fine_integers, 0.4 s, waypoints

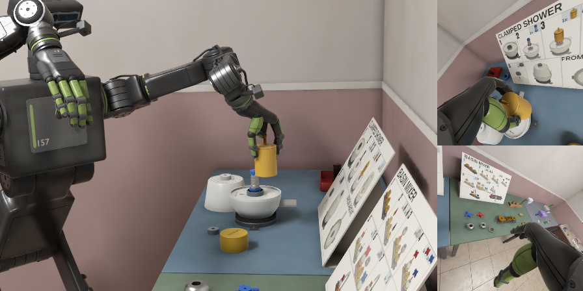R 520 -158 375, 0 0 -100, 100 0 0, 96, tips 15 -12 123, 21 106 124, 4 106 125, -13 107 122, -28 104 102. L 509 369 213, 0 0 -100, -7 -100 0, 47, tips 15 -16 124, 25 -78 125, 6 -79 125, -10 -43 56, -22 -42 51. Base. Camera 1690 -722 586, -76 61 -22, 63 78 -4
51989,-15818,37519,-22200,-22203,44,9600,1496,-1202,12307,2111,10564,12424,395,10632,12533,-1254,10668,12163,-2814,10435,10223,50883,36854,21275,31385,-1054,57,4716,1534,-1641,12435,2466,-7838,12525,555,-7877,12514,-972,-4256,5613,-2189,-4191,5096,0,0,0

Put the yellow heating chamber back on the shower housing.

51922,-15829,37542,-22205,-22208,26,9600,1492,-1200,12307,2112,10562,12425,393,10631,12533,-1256,10666,12164,-2816,10434,10224,43850,39793,20349,31126,4401,-62,3336,1631,-3621,12038,2200,-6771,12433,635,-6901,12335,-1060,-4346,5540,-2160,-4215,5100,-2,1,-3
